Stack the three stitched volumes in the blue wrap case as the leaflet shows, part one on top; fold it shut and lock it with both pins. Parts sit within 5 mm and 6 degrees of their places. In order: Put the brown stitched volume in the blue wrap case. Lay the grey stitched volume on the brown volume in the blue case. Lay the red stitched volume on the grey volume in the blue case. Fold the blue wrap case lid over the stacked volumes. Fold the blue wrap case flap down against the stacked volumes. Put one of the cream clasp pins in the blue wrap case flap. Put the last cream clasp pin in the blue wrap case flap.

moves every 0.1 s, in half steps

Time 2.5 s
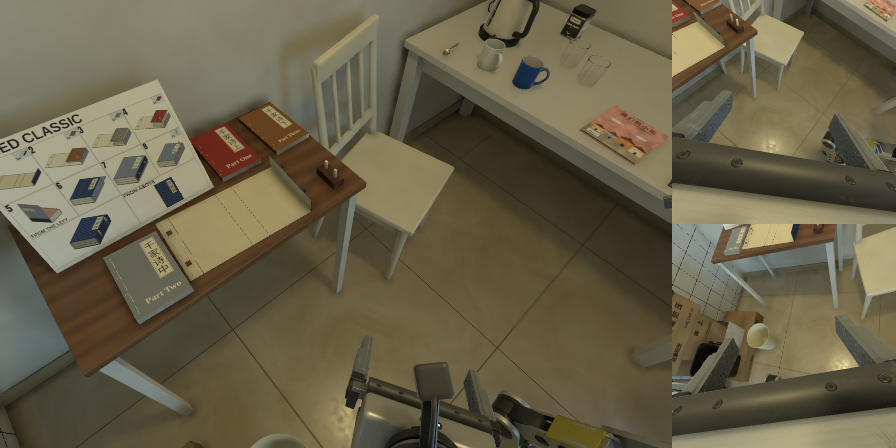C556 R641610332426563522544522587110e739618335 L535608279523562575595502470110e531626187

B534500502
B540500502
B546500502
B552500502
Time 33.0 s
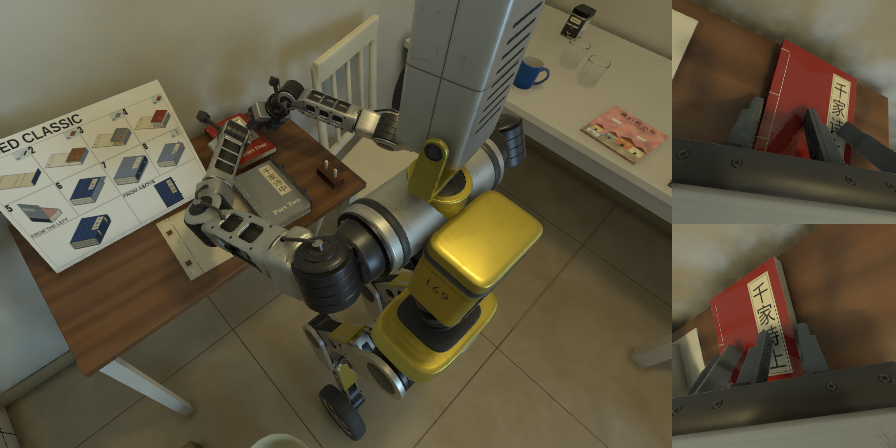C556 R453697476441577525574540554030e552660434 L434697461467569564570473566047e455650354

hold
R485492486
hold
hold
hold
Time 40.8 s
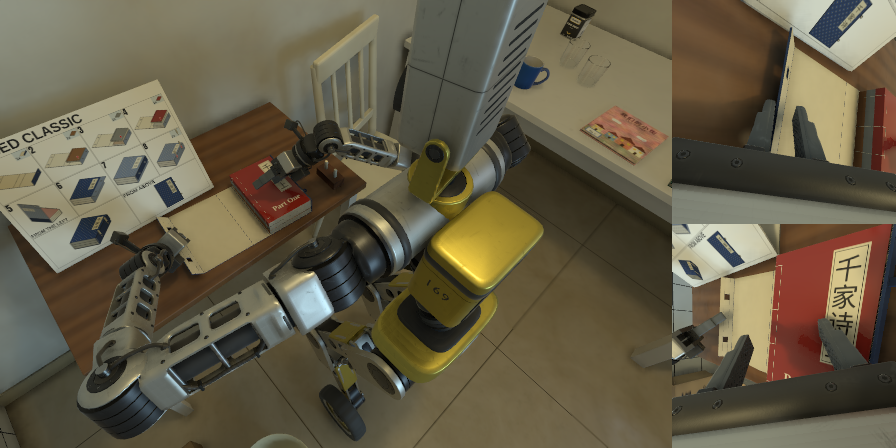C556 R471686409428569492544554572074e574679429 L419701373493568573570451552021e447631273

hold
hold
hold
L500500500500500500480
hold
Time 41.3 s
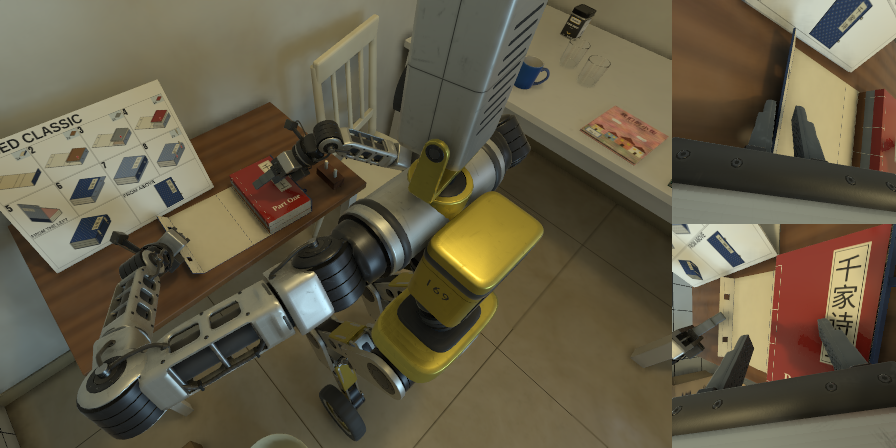C556 R471686409428569492544554572074e574679429 L419701373493568573569450553020e447631273

hold
hold
hold
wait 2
L506464505
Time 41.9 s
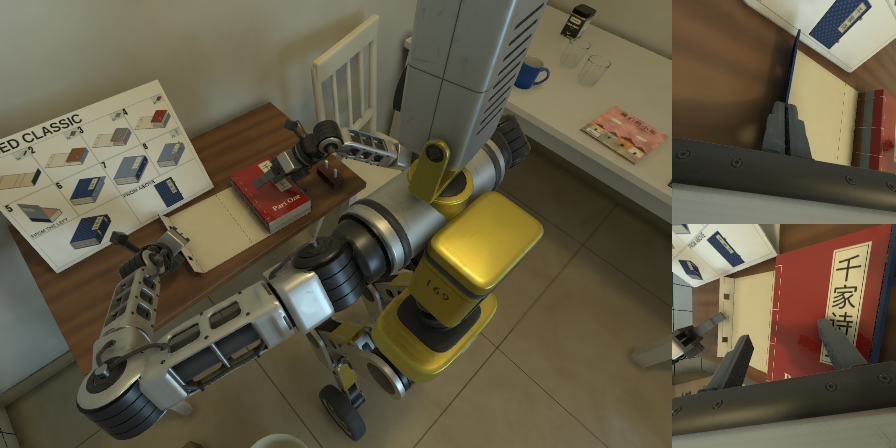C556 R471686409428569492544554572074e574679429 L419700373493568573568450553002e447631273

R500512500 L512424511
R502500501 L520406517
R500484500 L528412521
R500456500496500498500 L536418527
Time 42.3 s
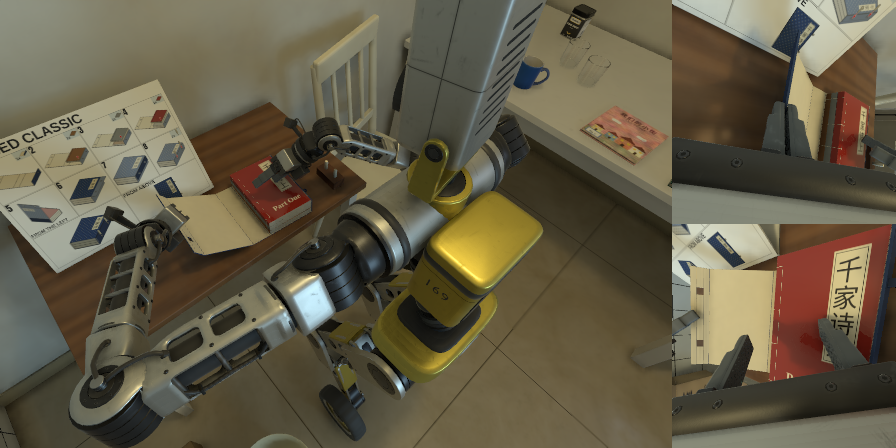C556 R471683409429570492545554571075e573679429 L424681376493568573568450554002e449626270

R500428500496500498500 L542424532
R499416502492500494500 L552438540
R496414503487500491500 L556454544503502499538
R490434502483506494500 L560472546
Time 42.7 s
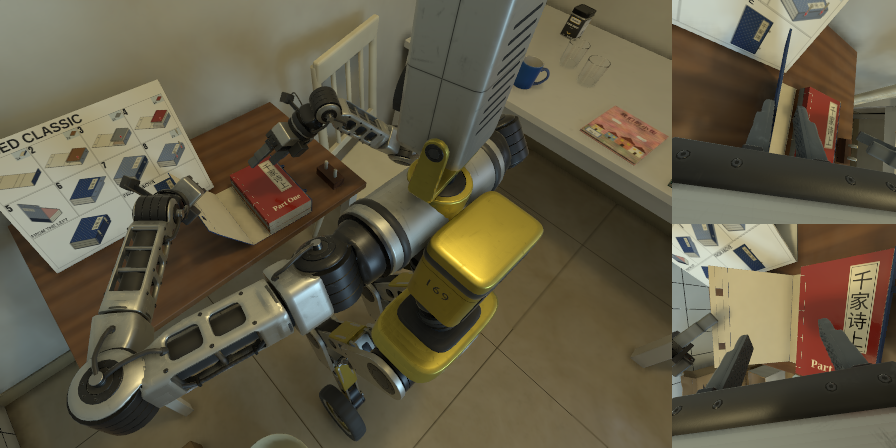C556 R470665410432572487547557567075e564671433 L435669385493568573568450553037e447626273

R483458498481512497500 L560484546504500497500e480508535
R479470496482516500500 L559488548505500496500e479508541
R481470497482516500500 L559490548505500494500e480514544
R481470497482516500500 L561492544504500493500e482524545
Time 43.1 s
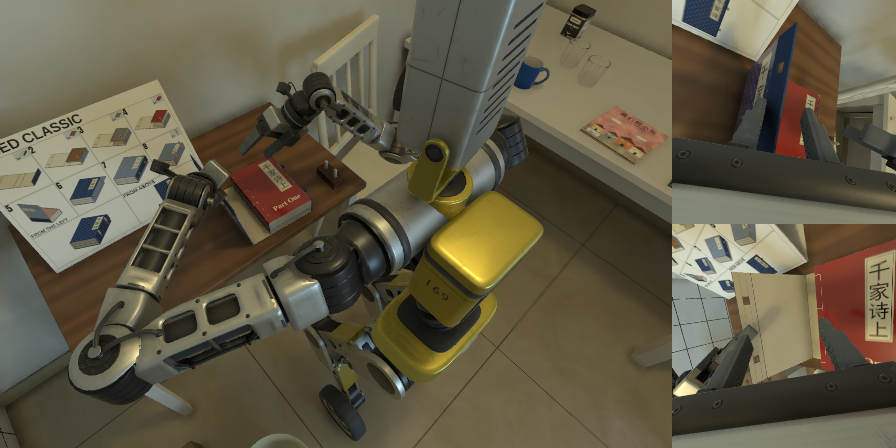C556 R466658409431571485555565552075e557668431 L448666395495566575566446552040e442629281

R484472496484516501500 L553484541505500496500e484520544
R490484497490510502500 L526460520
L494440495501504498500
R495506497 L477472479498516495500
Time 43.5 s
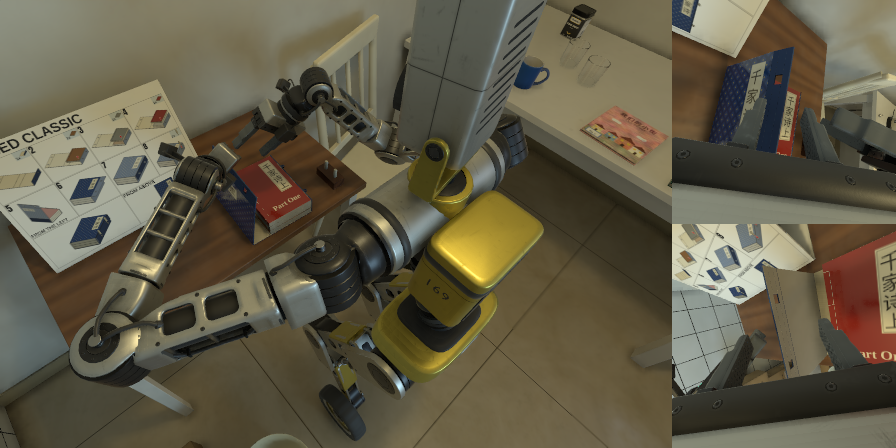C556 R464655409429569484557569545075e554667429 L451657398499565576567444549040e441629286

R492512494500500500500 L471518474497528492500
R490514493 L467540472497534492500
R490512493 L467544472497536492500
R488516492 L471548474500536491500
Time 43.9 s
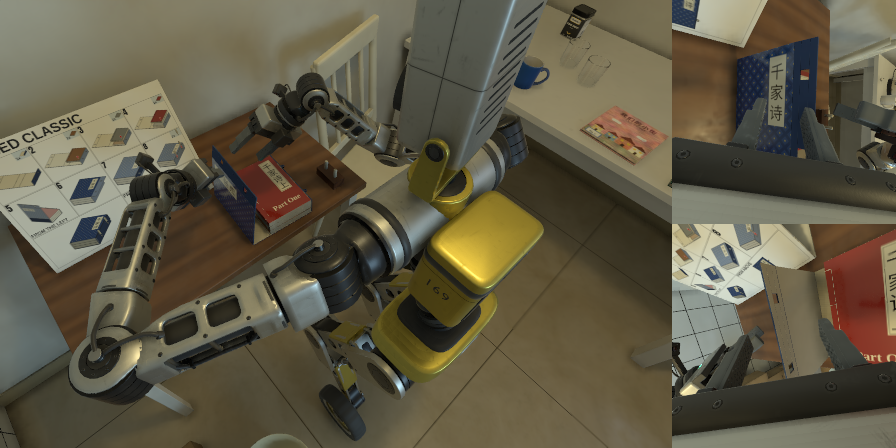C556 R462658407429569484557569545075e554668428 L444666392522566572573440533040e443629281

R486520488 L474558476500534491460
R480528483 L487574486498526495500
R472536479 L503592499499516497500
R471542478 L512602508
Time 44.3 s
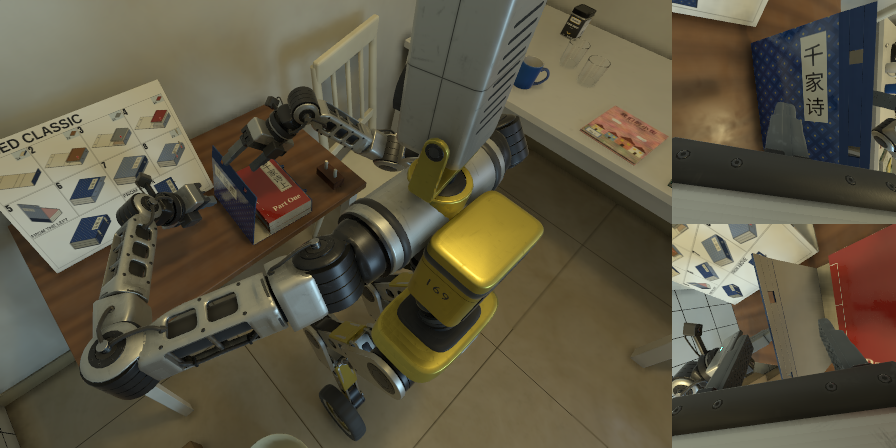C556 R457665403430569484557568545075e553670425 L443683390536565567575437521000e442634284

R472538479 L514596512500502500500
R484524487 L510558507
L504520502
R501500498
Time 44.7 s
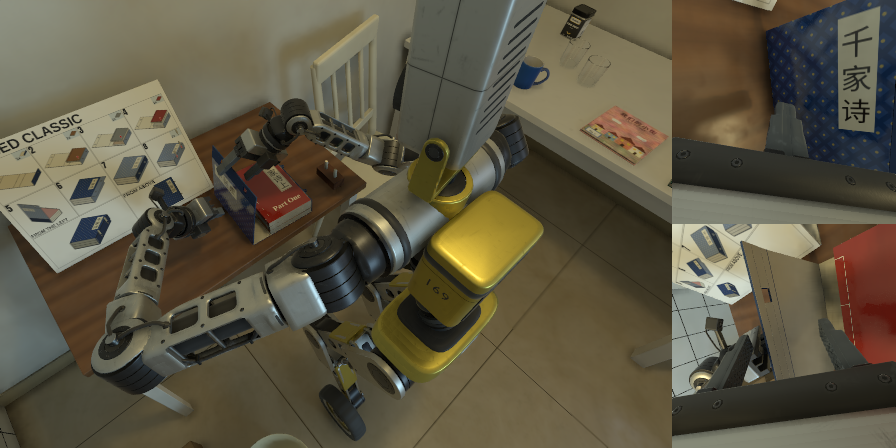C556 R454669401429569484557569545075e552671423 L444694391536565567575437521000e442640287

R500500500500500500460
R500500500500500500460
R500498500500500500460
R500498500500500500460
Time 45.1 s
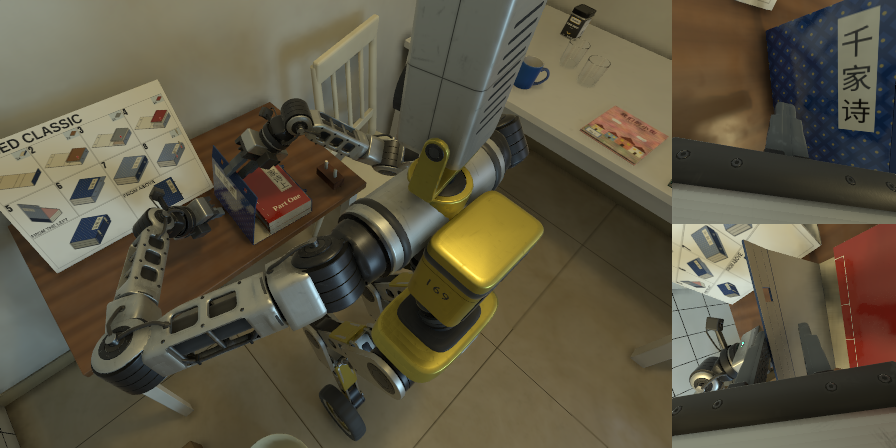C556 R454669401429569484557569545018e552671423 L444694391536565567575437521000e442640287

R500500500500500500467
hold
hold
hold
R528488523 L506504505
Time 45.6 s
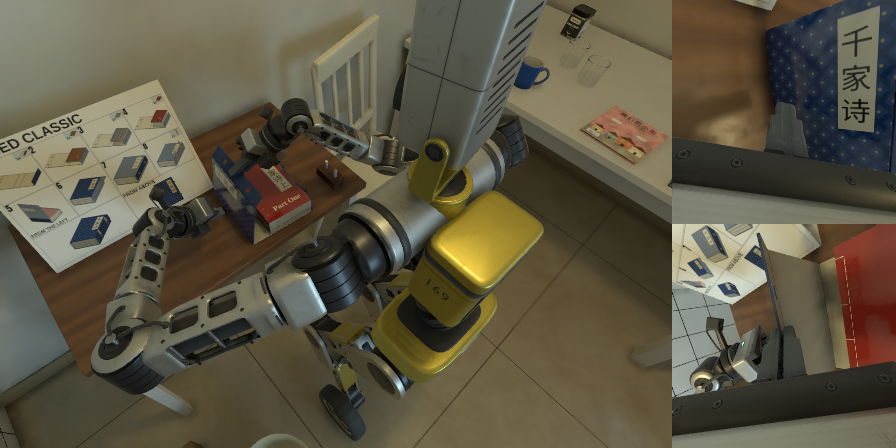C556 R455669401430569484557568545002e552671423 L444694391536565567575437521000e442640287

R559474548 L514508512
R574476558 L526510520
R574490558 L534514526
R574504558e568518526 L542518532
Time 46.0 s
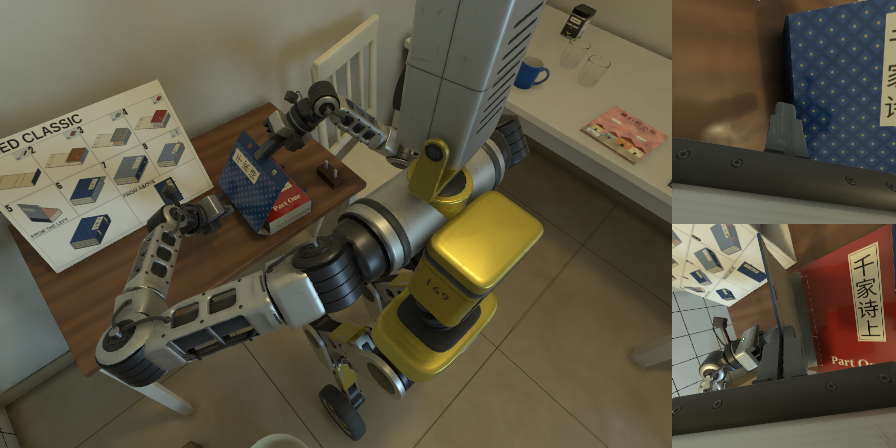C556 R468665412429569484557569545002e563672430 L449696395536565567575437521000e442642290

R570512556 L547518535e494510530
R545510534 L538512531
R516504513501500498540 L526504520
R504512505502500496540 L513502509
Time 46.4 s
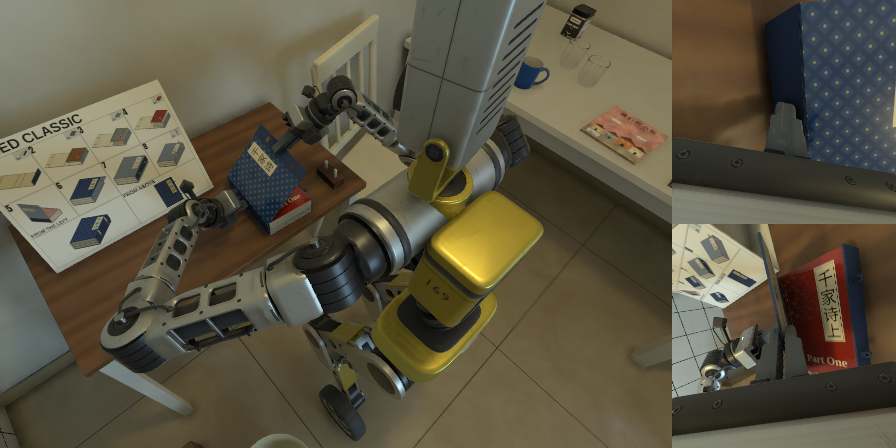C556 R479667420430570484558568545020e572675433 L457698401536565567575437521000e441643295

R506524505503500495540
R512528508505500496540
R512528508505500496540
R511528510505500496516
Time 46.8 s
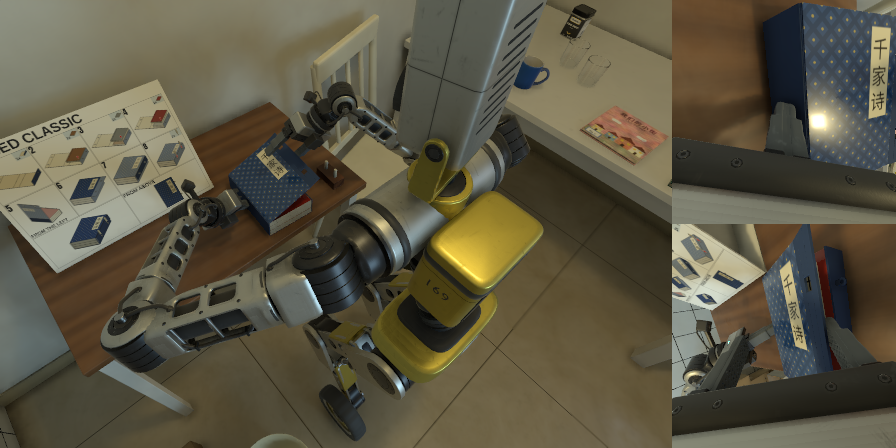C556 R481673421432572486560565547090e576676433 L458698402536565567575437521000e441644295

R511530510503500495500
R509534509503502495500
R508540506505502496500
R507546504504500497500
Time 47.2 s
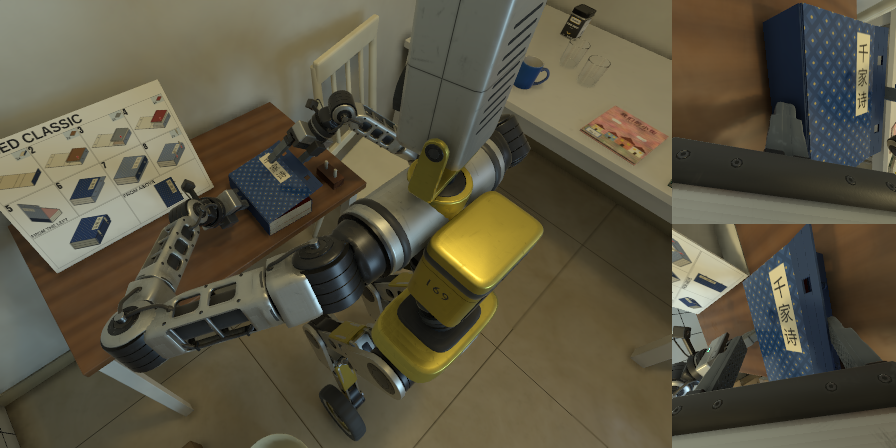C556 R483681423435575489562561549090e579677433 L458698402536565567575437521000e441644295

R505550503502500496500
R503550504502500496500
R504544505
R518502514501500498500
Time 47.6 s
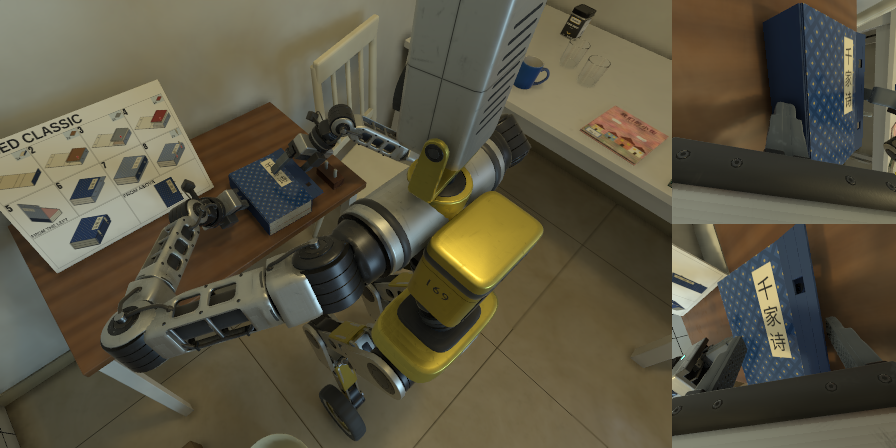C556 R484691424437577490564559549090e583680431 L458698402536565567575437521000e441644295

R528460521501498498500
R516456504504490500500
R497474476508480502500
R485484463508476502500
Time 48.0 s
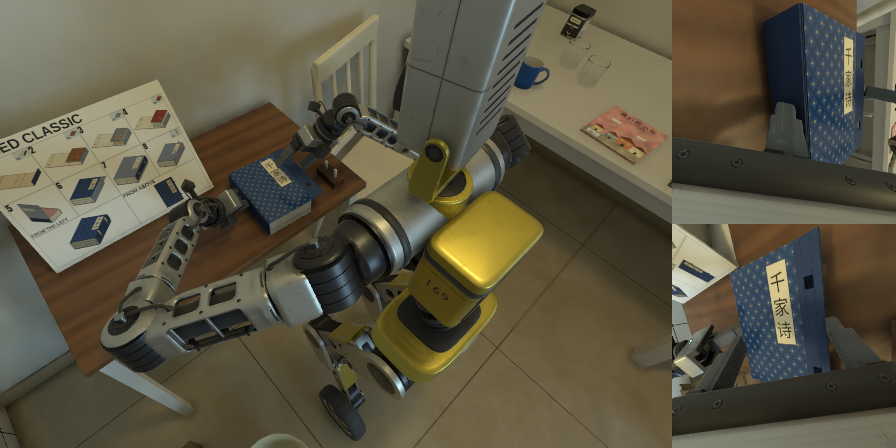C556 R486683423437577487558557558090e583677434 L458698402536565567575437521000e441644295

R486490466508478502500
R488518476504486500500
R489544486
R489546490
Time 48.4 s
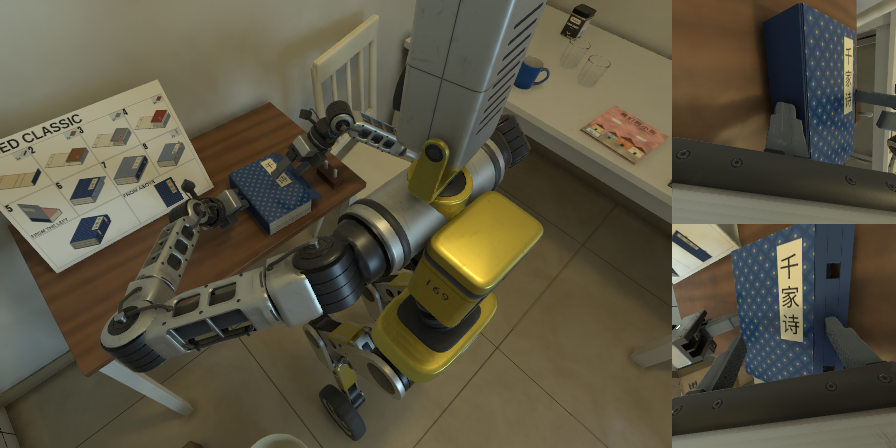C556 R483688418439577484553556564090e581678433 L458698402536565567575437521000e441644295

R485528490 L500502500
R485514490 L492502494
R490506493 L486500488
R496500495 L488500489
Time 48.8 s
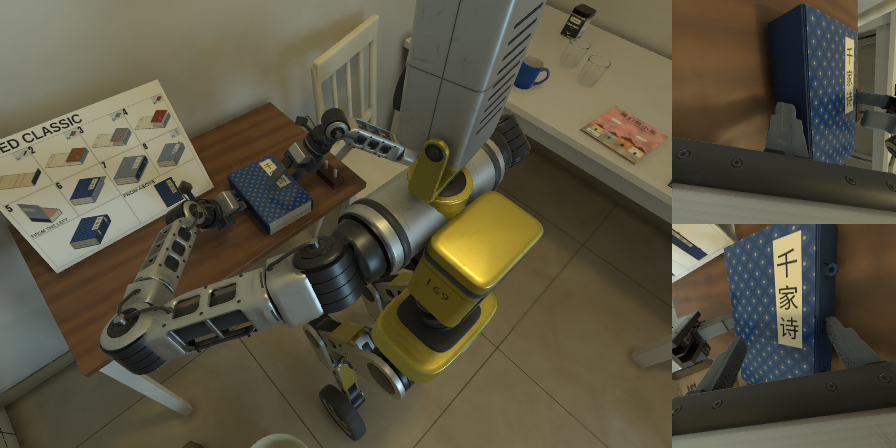C556 R481691416439577484553556564090e580679431 L456698400536565567575437521000e441643294

L492496494
R505500503 L482472486
R512492508 L468444475
R514456512 L462432469
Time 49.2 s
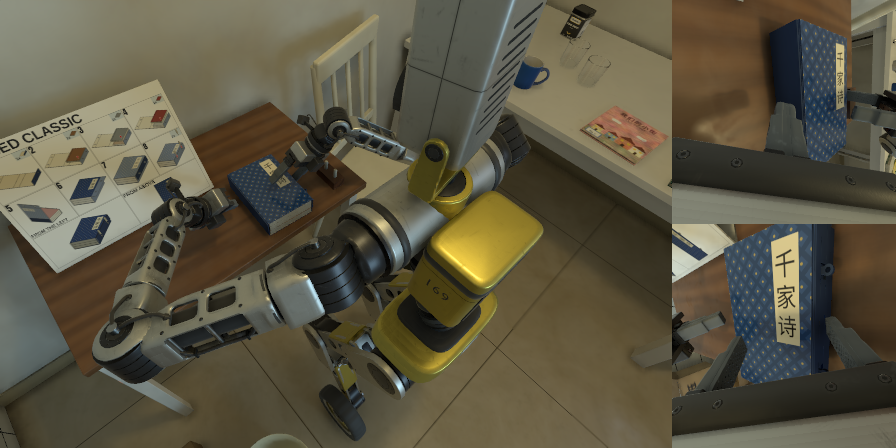C556 R482689417439577483553556564090e581679432 L451691396536565567575437521000e441640291

R511422510 L464434473
R504440505 L480460483
R502478501
hold
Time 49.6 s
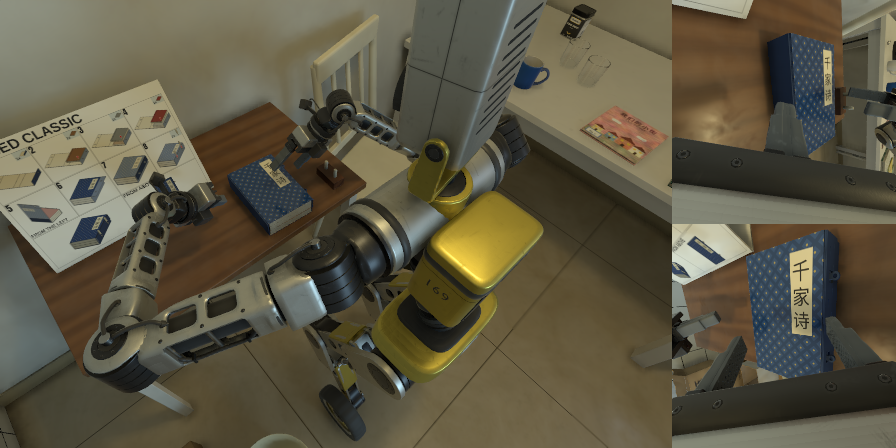C556 R483679418438577484553556564090e578675435 L447684393536565567575437521000e441636287

L501500503
R505502503504496502460 L498498499500500500540
R528510519520482510460 L489488486
R553518536537466516460e587500515 L481476472
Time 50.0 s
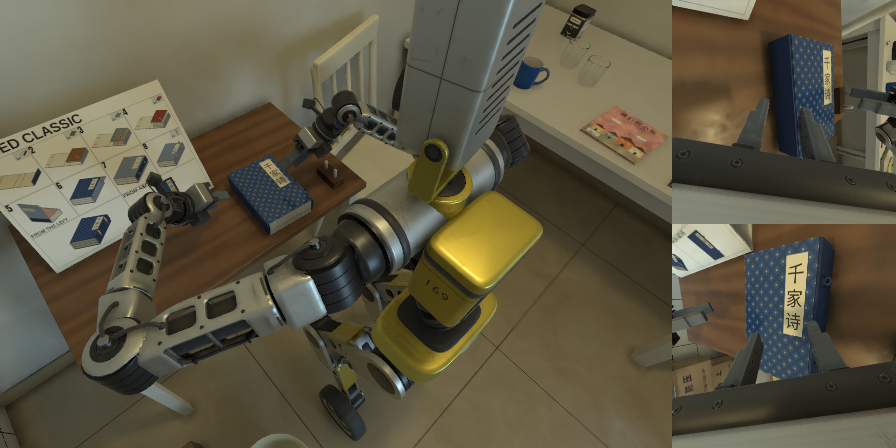C556 R488680421436576485544551574050e582675436 L446682391536565567575437521040e442635286

R567522545544460520479 L476472468
R567522545545458521500 L474472467
R567522545548458520500 L474472467
R567520545548458520500 L477472466
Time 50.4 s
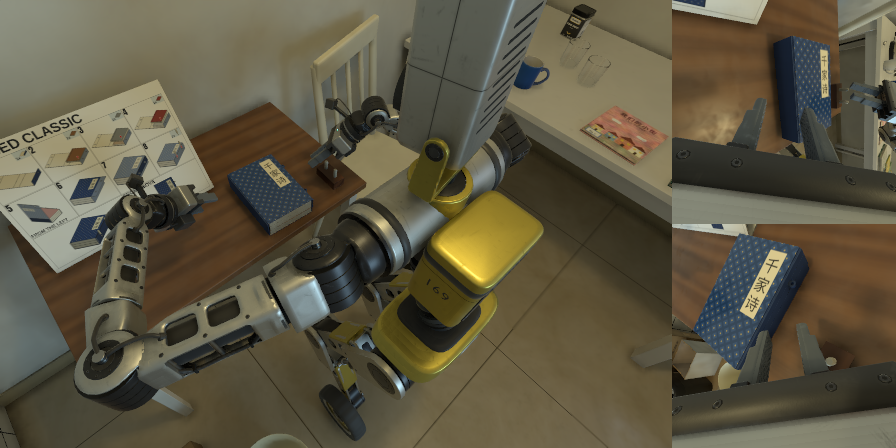C556 R500685430430570489515529595030e606671439 L441676385536565567575437521040e443631280

R567520545546458519500 L477472466
R562518541542460519500 L475474469
R538512526528474512500 L485484481
R513504509
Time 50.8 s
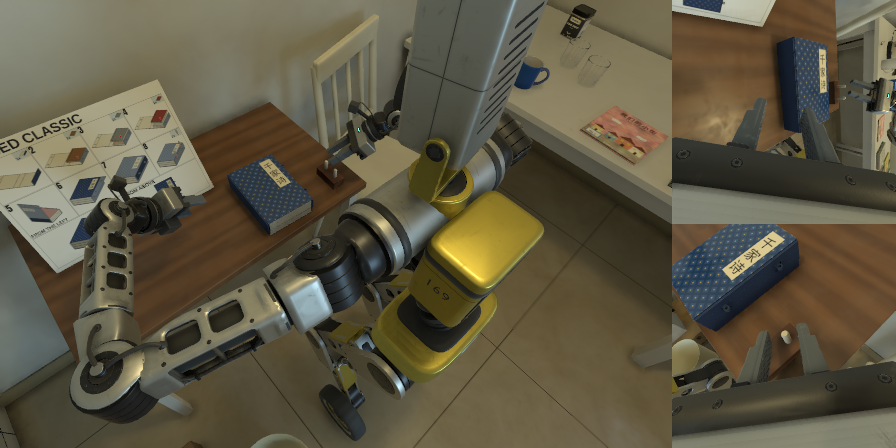C556 R513688438424564490486500599030e626661439 L437671379536565567575437521040e445628276

L500500500
hold
R498502499
R494510499
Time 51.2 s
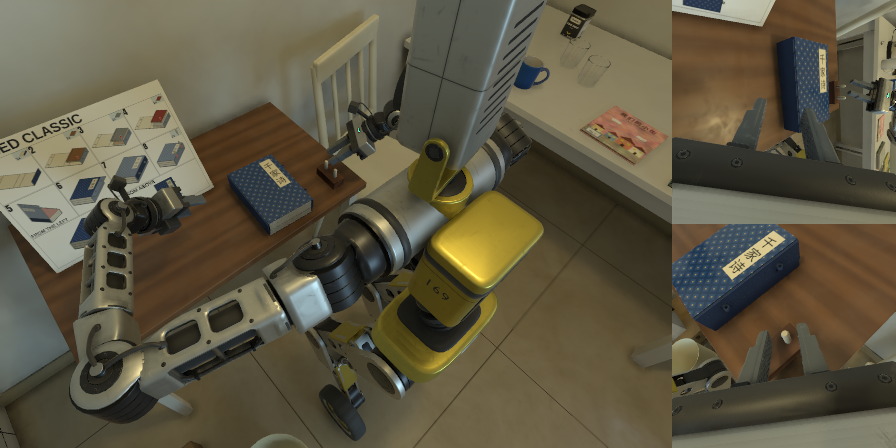C556 R513688438424564490486500599030e626661439 L437671379536565567575437521040e445628276

R487518498
R484522496
R487520495
R493512496
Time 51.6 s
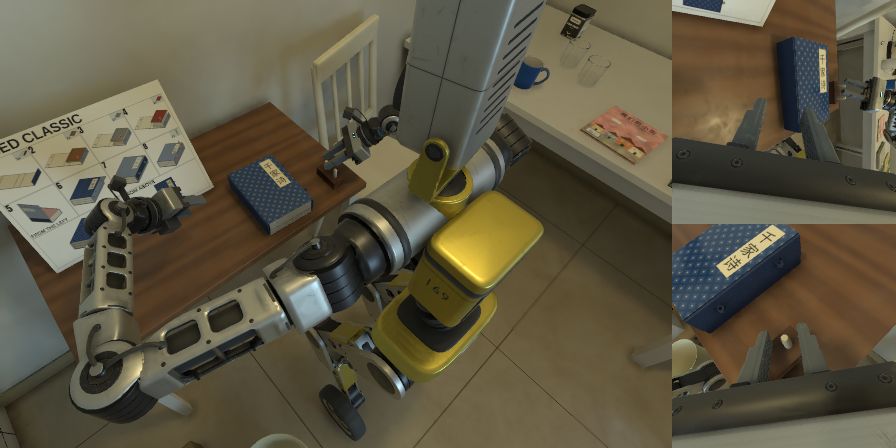C556 R510693437424564489486500599030e623665438 L437671379536565567575437521040e445628276

R498504499
hold
R500500500500500500470
hold
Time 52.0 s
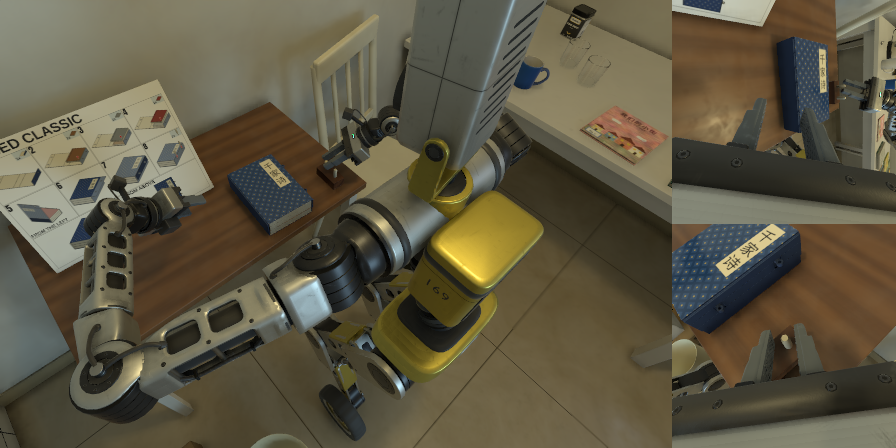C556 R510693437424564490486500599010e623665438 L437671379536565567575437521040e445628276

hold
hold
R500496500
R500478500
R499458502
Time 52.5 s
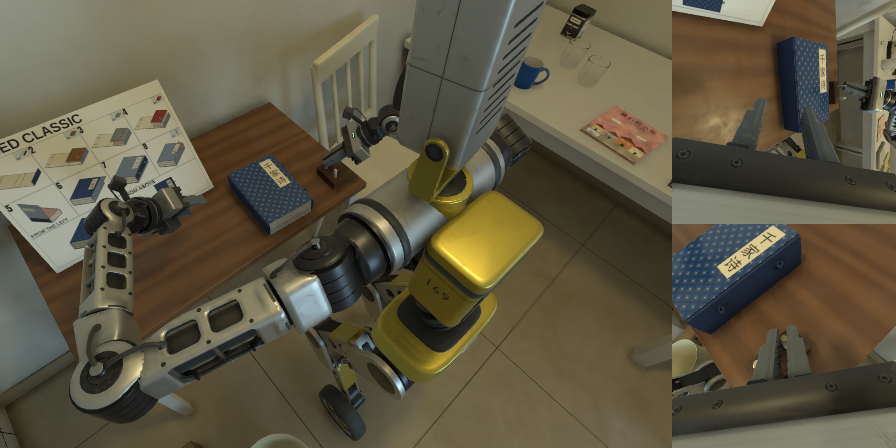C556 R510691437424564490486500599008e623665439 L437671379536565567575437521040e445628276

R493450501
R478452500500504500500
R450464497500508500500
R424476495500512500500
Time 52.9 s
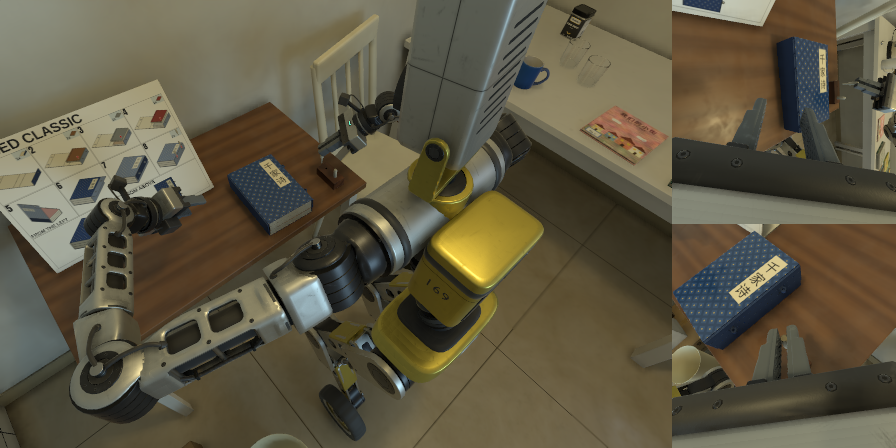C556 R504681437424564492489500599008e616665441 L437671379536565567575437521040e445628276

R412480496500514500500
R411480495500514500500
R411482495500514500500
R420486495500514500500
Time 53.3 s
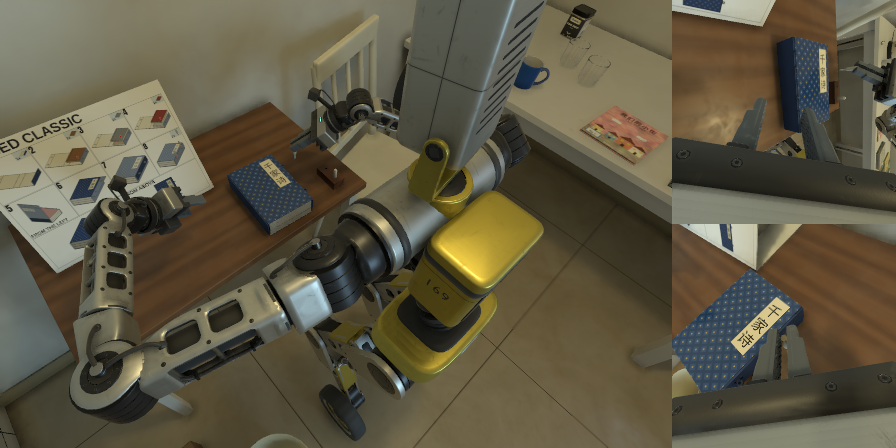C556 R485677436424565499499500600008e593670442 L437671379536565567575437521040e445628276

R450504497
R483524498501504503500
R500536500
R502534501500500500500
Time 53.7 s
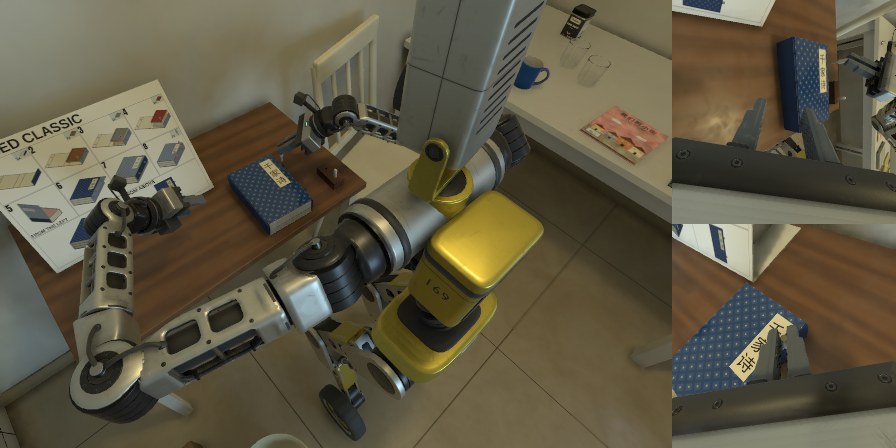C556 R478681435423564503504500600008e587673439 L437671379536565567575437521040e445628276

R502520501
R502508501
hold
R500500500
hold
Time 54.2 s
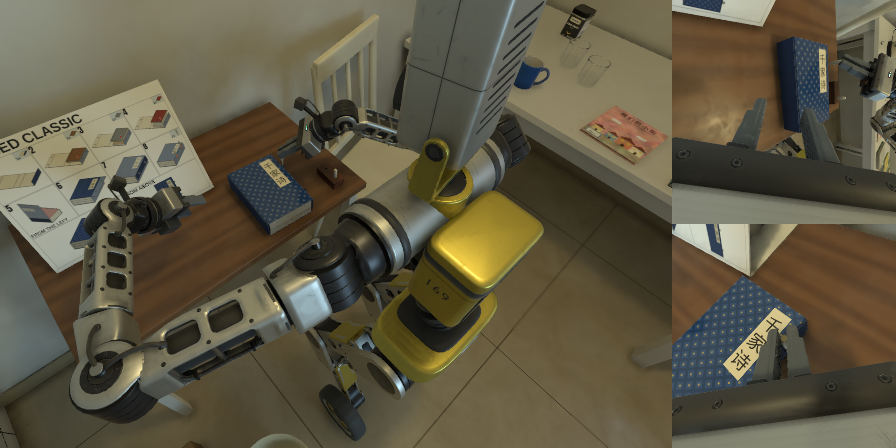C556 R478684435423564503504500600008e588673439 L437671379536565567575437521040e445628276

R500500500
R500504500
R500508500
R500510500
R500510500
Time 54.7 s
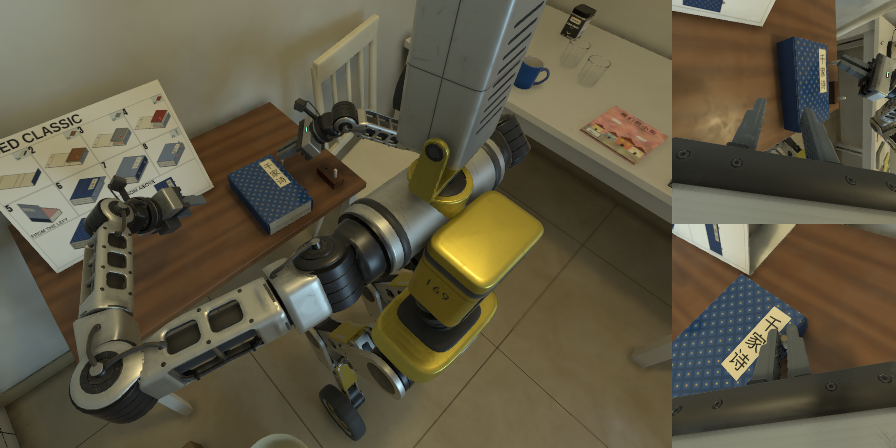C556 R478685435423564503504500600008e588674438 L437671379536565567575437521040e445628276

R500512500
R500512500
R500512500
R500510500
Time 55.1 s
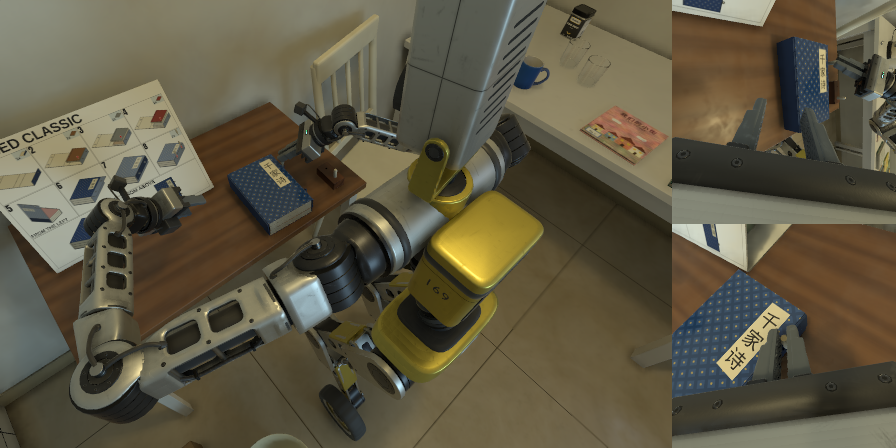C556 R478687435423564503503500600008e589675437 L437671379536565567575437521040e445628276

R500510500
R500512500
R500512500
hold
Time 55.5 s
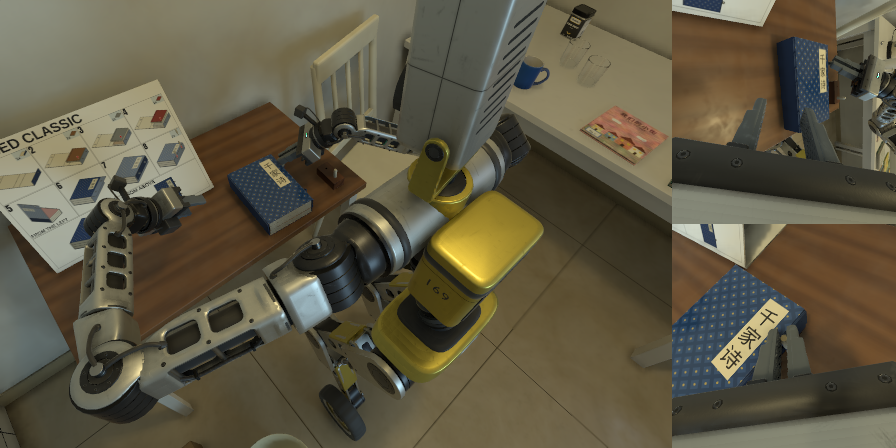C556 R478690435423564503504500600008e590675437 L437671379536565567575437521040e445628276

hold
R500502500500500500522
hold
hold
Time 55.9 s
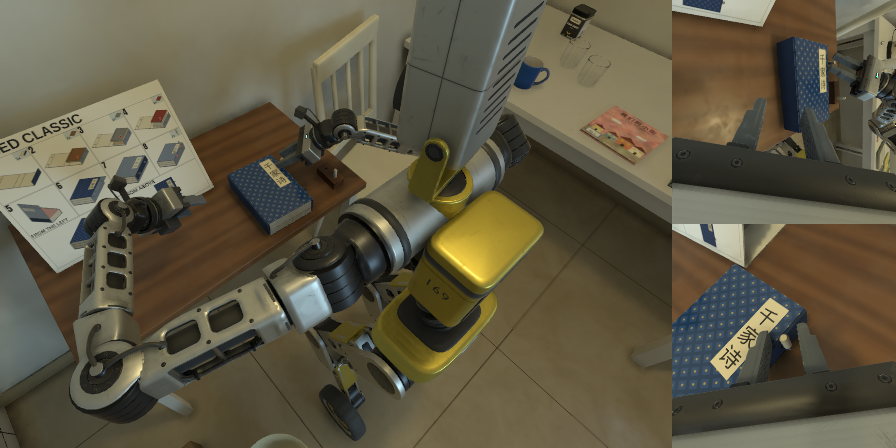C556 R478690435423564503504500600030e590675437 L437671379536565567575437521040e445628276

hold
R503496499
R521478497500496500500
R547462497500492500500
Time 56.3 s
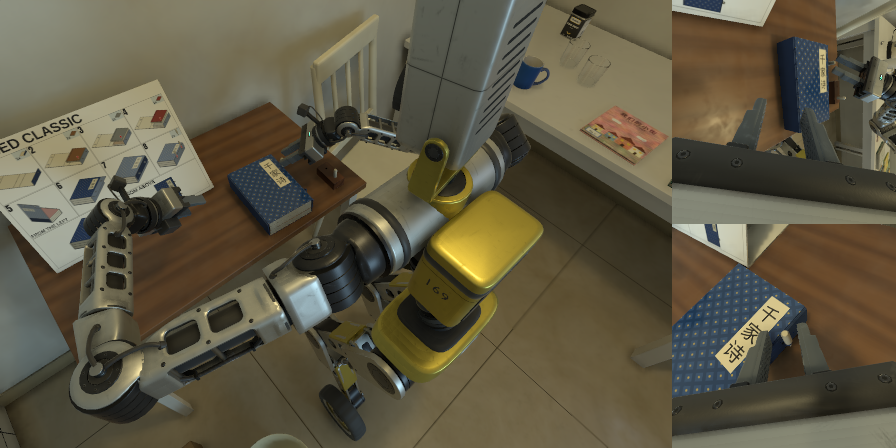C556 R482687435423564501502500600030e591675437 L437671379536565567575437521040e445628276

R573476492500484500500
R595500485500476500500
R606510486500472500500
R608512486500470500500
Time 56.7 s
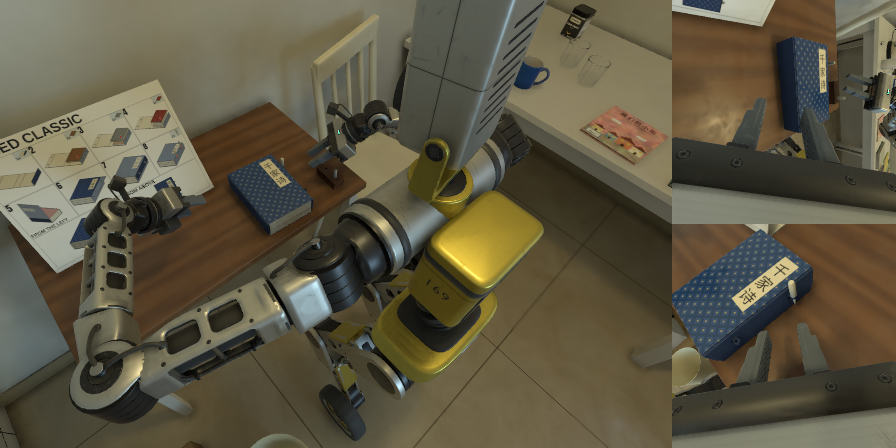C556 R502686433424564488484500599030e611668441 L437671379536565567575437521040e445628276

R608512486500470500500
R599510485498474499500
R561506491498484499500
R521502497
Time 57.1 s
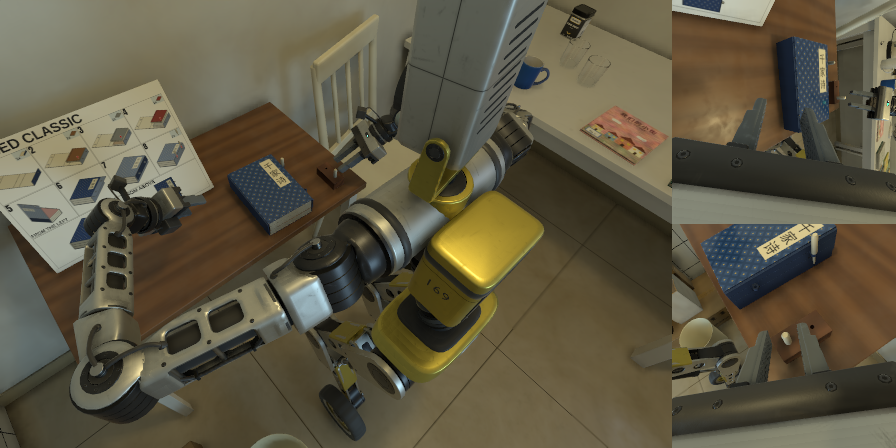C556 R519688430427564477470500595030e631655440 L437671379536565567575437521040e445628276

R502502501500498500500
hold
hold
R495510497
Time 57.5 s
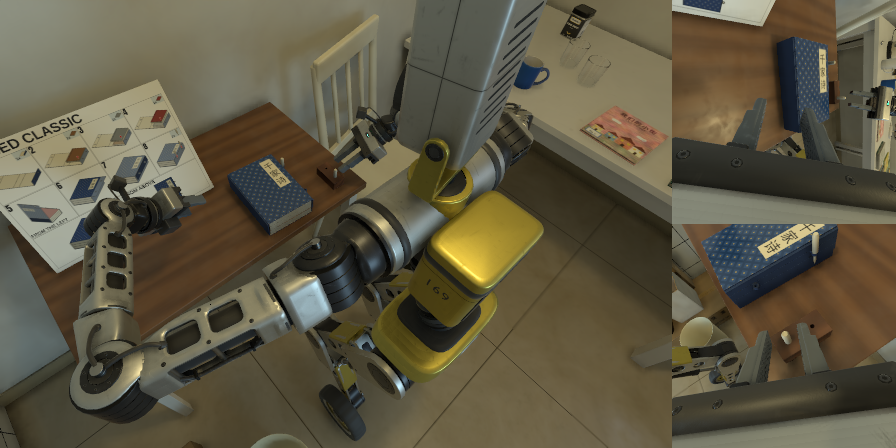C556 R519688430427564476469500595030e631655440 L437671379536565567575437521040e445628276

R489520495
R487522495
R488520496
hold
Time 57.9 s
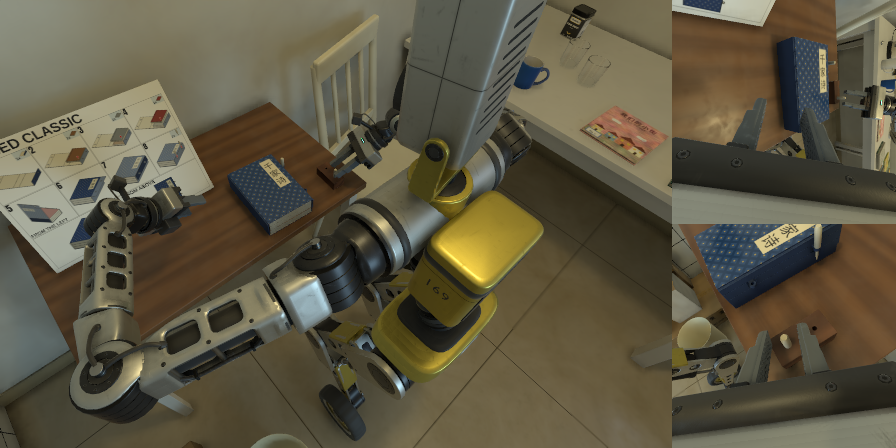C556 R516693429427564476469500595030e629659439 L437671379536565567575437521040e445628276

R498504499
hold
R500500500500500500470
hold
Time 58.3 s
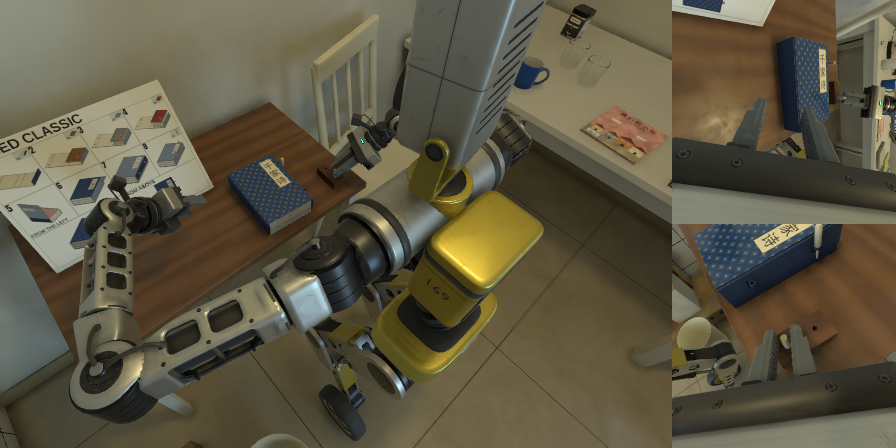C556 R516693429427564476469500595016e628659439 L437671379536565567575437521040e445628276

hold
hold
R500486500
R500464500
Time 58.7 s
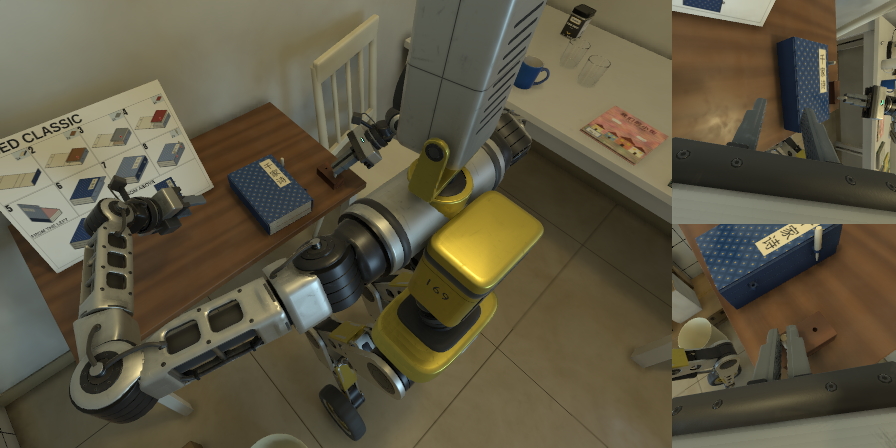C556 R516691429427564476469500595008e628659440 L437671379536565567575437521040e445628276

R492450494
R479448485
R459454470
R437466452
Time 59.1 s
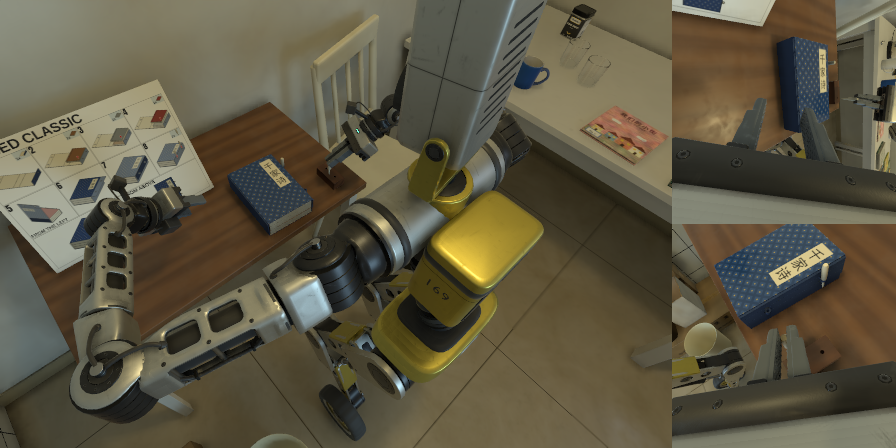C556 R512681426427564476469500595008e622660442 L437671379536565567575437521040e445628276

R424474441
R422474438
R440488454
R472512479
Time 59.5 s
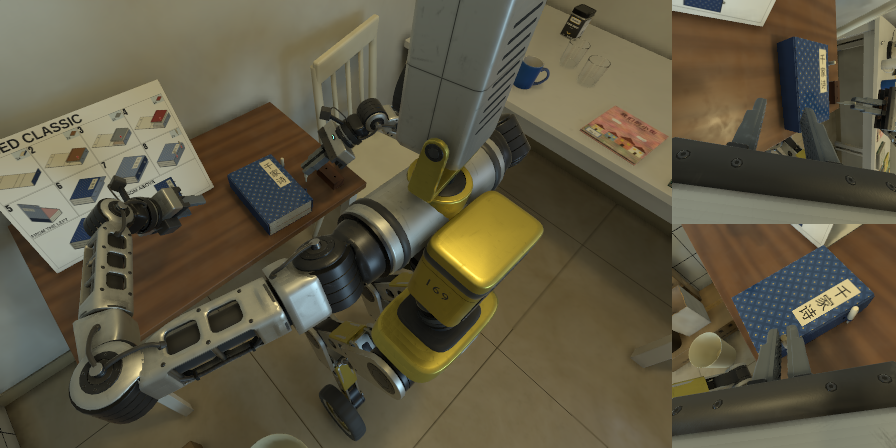C556 R496677414427565476469500595008e601669443 L437671379536565567575437521040e445628276

R496530495
R503536499
R500530500
hold
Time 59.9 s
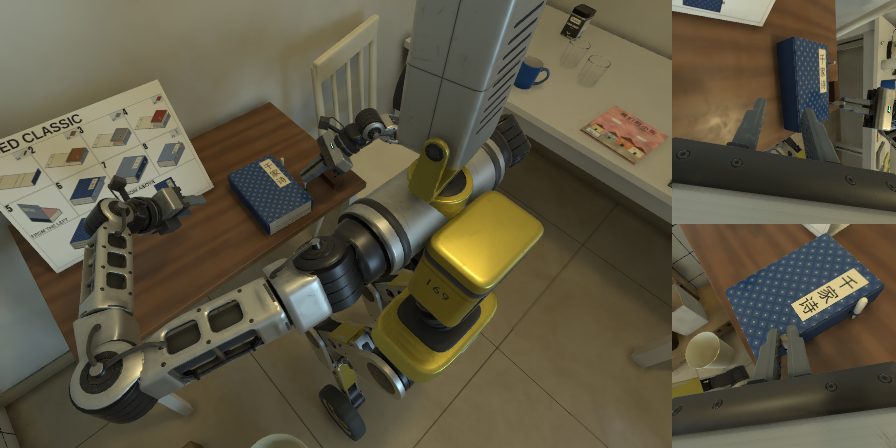C556 R496683413427564476469500595008e603671440 L437671379536565567575437521040e445628276

hold
hold
R502502501
hold
R500506500
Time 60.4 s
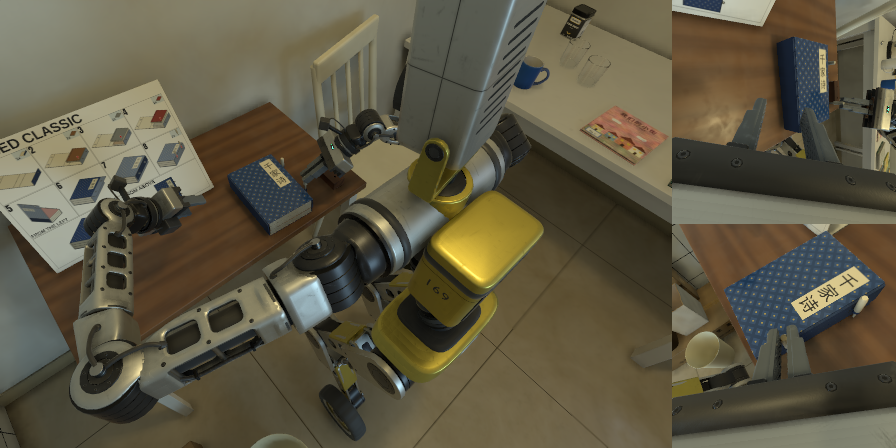C556 R496684413427564476469500595008e603671440 L437671379536565567575437521040e445628276

R500510500
R500512500
R500510500
R500510500
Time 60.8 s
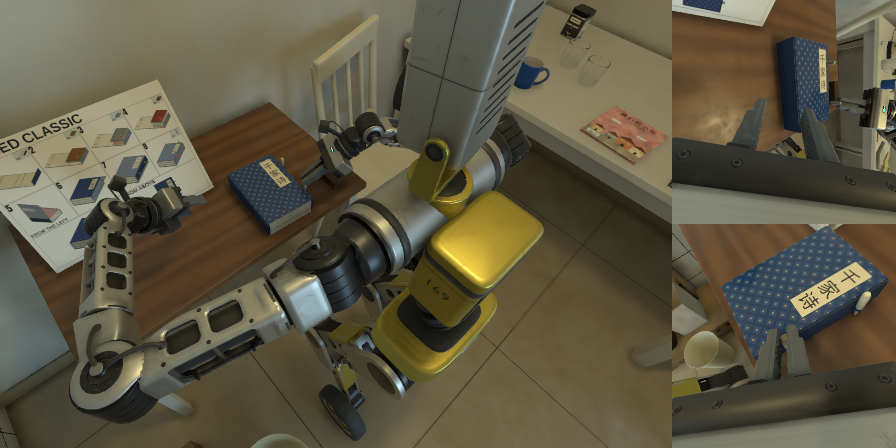C556 R496686413427564476469500595008e603672440 L437671379536565567575437521040e445628276

R500512500
R500512500
R500512500
R500512500
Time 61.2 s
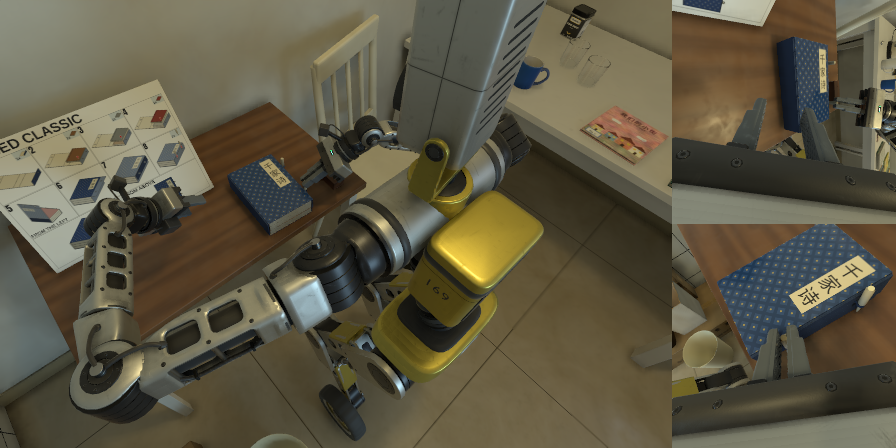C556 R496688413427564476469500595008e604672439 L437671379536565567575437521040e445628276

R500510500
R500508500
hold
hold
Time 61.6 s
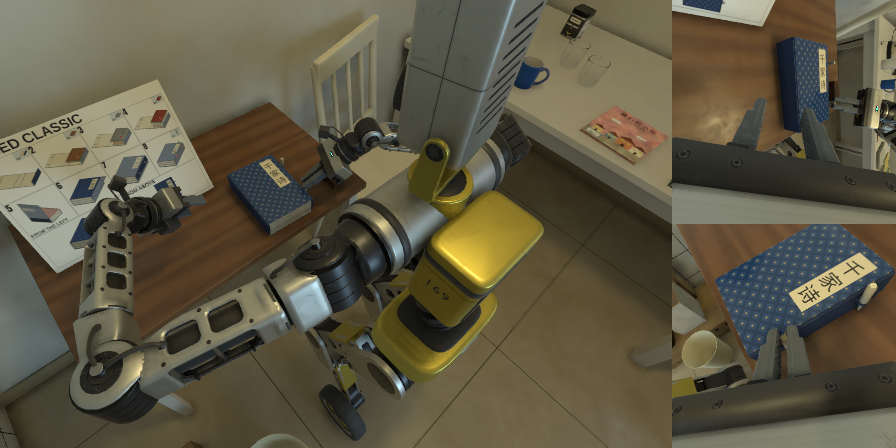C556 R496690413427564476469500595008e605673438 L437671379536565567575437521040e445628276

R500502500500500500522
hold
hold
hold
R502496501
